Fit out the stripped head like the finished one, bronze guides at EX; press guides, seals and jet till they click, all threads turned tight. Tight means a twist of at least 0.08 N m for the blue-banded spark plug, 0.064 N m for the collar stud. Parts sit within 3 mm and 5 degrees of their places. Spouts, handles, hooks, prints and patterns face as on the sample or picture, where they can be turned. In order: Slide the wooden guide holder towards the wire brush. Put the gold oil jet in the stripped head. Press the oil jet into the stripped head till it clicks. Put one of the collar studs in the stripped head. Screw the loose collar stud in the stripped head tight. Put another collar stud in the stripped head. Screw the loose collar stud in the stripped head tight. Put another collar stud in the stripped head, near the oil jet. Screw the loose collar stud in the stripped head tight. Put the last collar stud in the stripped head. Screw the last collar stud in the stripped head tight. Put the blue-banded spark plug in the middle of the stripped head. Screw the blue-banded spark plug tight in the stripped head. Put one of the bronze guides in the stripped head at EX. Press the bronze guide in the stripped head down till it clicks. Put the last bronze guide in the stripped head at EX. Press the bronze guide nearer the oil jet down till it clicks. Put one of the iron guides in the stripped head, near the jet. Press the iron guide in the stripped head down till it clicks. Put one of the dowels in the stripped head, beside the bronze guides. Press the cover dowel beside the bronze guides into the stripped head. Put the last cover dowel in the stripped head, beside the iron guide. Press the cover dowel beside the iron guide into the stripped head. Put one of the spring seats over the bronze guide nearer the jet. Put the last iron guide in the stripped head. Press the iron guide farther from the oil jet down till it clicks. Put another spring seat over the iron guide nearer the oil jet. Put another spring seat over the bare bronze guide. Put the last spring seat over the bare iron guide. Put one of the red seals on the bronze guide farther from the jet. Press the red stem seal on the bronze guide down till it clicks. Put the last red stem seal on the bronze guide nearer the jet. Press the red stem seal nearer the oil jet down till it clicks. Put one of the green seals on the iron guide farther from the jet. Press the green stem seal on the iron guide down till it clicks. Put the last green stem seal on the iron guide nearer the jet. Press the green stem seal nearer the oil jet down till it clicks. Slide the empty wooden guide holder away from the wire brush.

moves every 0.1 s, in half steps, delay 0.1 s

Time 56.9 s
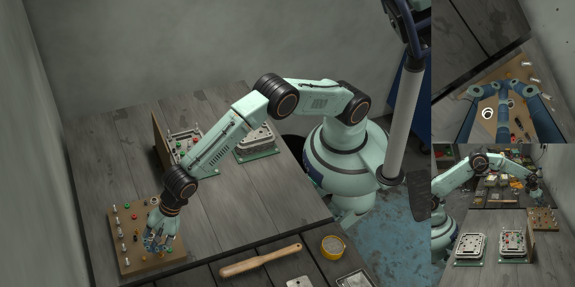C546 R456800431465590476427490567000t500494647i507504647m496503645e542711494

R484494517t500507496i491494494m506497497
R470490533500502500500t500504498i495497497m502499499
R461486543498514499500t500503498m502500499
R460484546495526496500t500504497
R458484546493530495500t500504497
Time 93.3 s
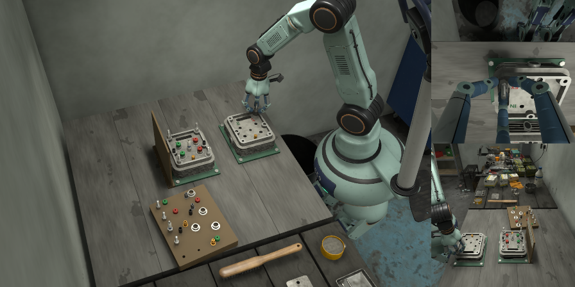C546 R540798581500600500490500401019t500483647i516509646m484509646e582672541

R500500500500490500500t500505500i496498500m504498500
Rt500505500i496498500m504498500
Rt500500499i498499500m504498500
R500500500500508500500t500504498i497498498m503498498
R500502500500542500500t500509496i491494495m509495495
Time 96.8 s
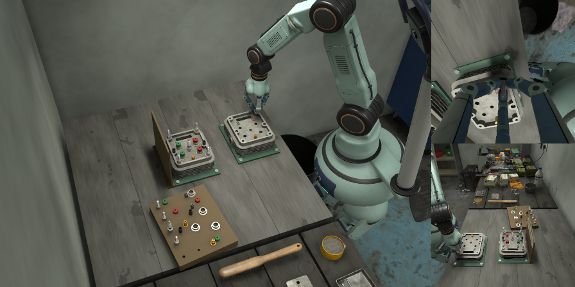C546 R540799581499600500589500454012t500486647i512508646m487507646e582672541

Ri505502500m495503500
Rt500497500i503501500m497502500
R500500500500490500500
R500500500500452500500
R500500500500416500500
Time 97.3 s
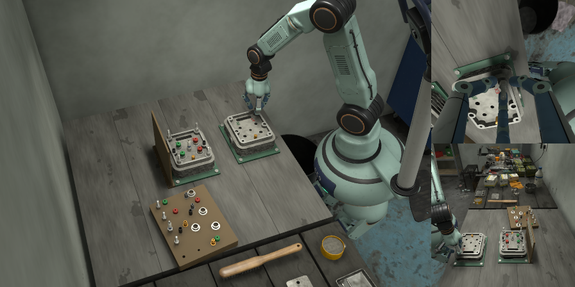C546 R540799581499600500590500457025t500479647i518510646m482510646e582672541

R500500500500402500500
R500500500500400500500
R500500500500400500500
R500500500499398502500
R500500500499400502500
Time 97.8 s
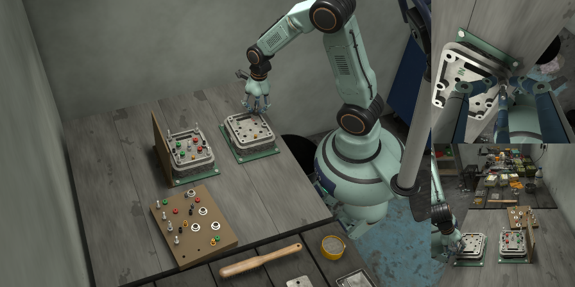C546 R540799581500600500590500543025t500480647i518510646m482510646e582672541

R500500500500400500500
R500500500500398500500
R500500500500398500500
R500500500500398500500
R500500500498400499500
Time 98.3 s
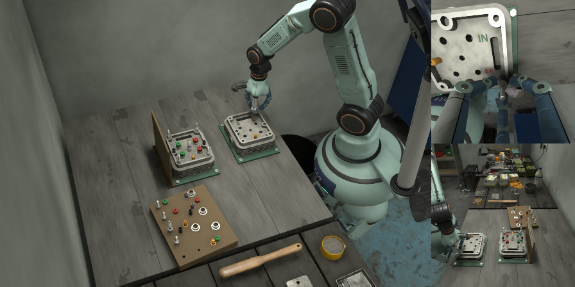C546 R540799581500600500516500599025t500480647i518510646m482510646e582672541

R500500500498398499500
R500500500499398502500
R500500500499398502500
R500500500500398500500
R500500500500398500500
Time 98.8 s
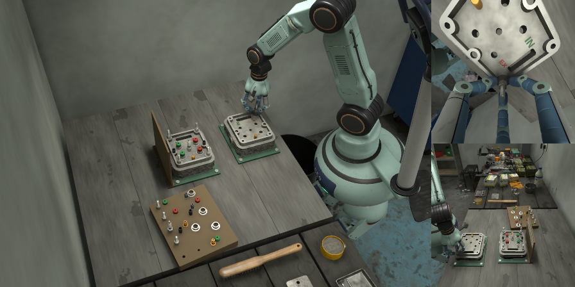C546 R540799581500600500428500570025t500480647i518510646m482510646e582672541

R500500500500398500500
R500500500500398500500
R500500500500398500500
R500500500500400500500
R500500500498400499500
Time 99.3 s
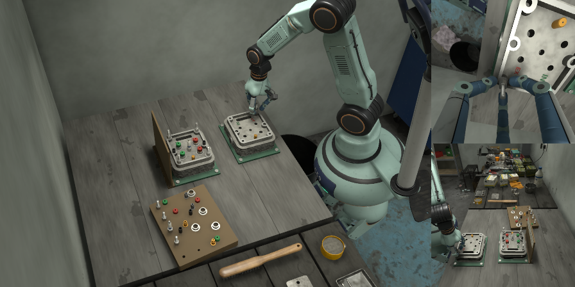C546 R540799581500600500402500480025t500480647i518510646m482510646e582672541

R500500500498400499500
R500500500499400502500
R500500500499398502500
R500500500500402500500t500506499i497498500m504498500
R500500500500420500500
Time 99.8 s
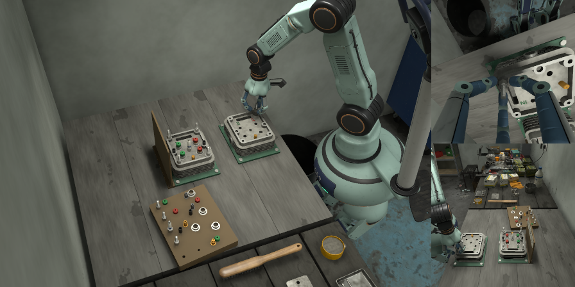C546 R540799581500600500460500408025t500480647i518510646m482510646e582672541

R500500500500442500500t500505500i497498500
R500500500500470500500t500504500i496498500m504498500
Rt500504500i496498500m504498500
Rt500505500i496498500m504498500
Rt500499500i496498500m504498500
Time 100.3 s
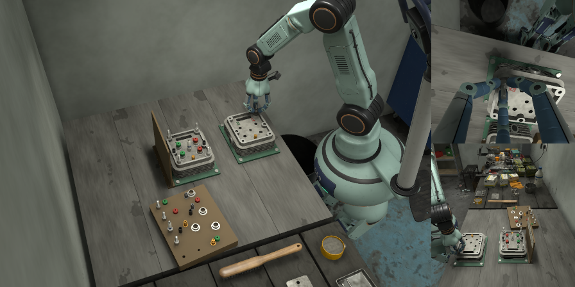C546 R540799581500600500505500400013t500487647i513508646m487508646e582672541

R500500500500510500500t500501499i499499499m501499499
R500502500500546500500t500506497i493495496m507496496
R500502500500584500500t500512494i487493492m513492492
R500500500500600500500t500514493i484491490m515491490
R500500500500600500500
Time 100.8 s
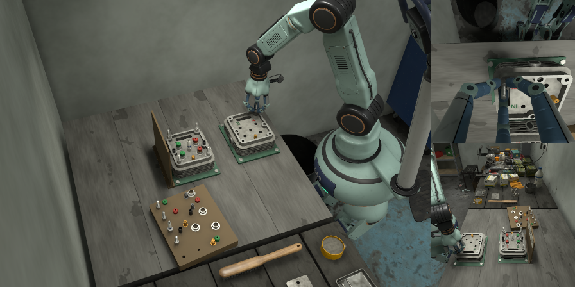C546 R540799581500600500471500404010t500488646i512506646m489507646e582672541

R500500500501600498500m514491491
R500500500501602498500i485492491
R500500500500602500500
R500500500500602500500
R498500499501600498500
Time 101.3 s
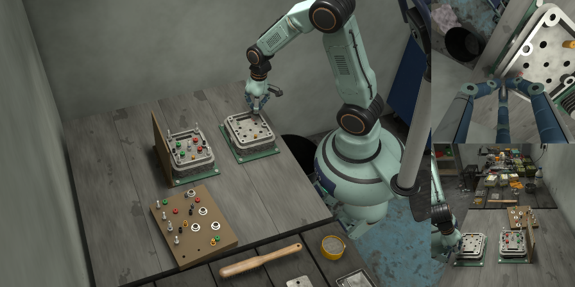C546 R540799581500600500405500470009t500488646i512506646m490506646e582672541

R498500499501602498500
R498500499502602501500
R498500499502602501500
R498500499500600500500
R497500501500602500500
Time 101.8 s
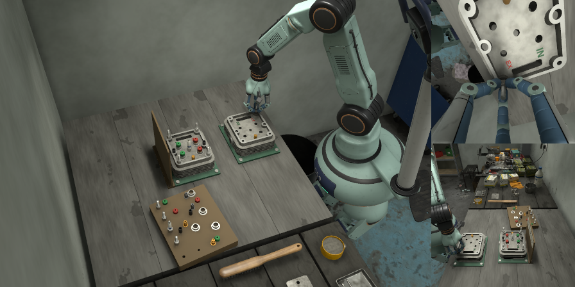C546 R540799581500600500420500561009t500488646i511506646m490506646e582672541

R497500501500602500500
R497500501500600500500
R497500501500600500500
R497500501500602500500
R499500502503602499500
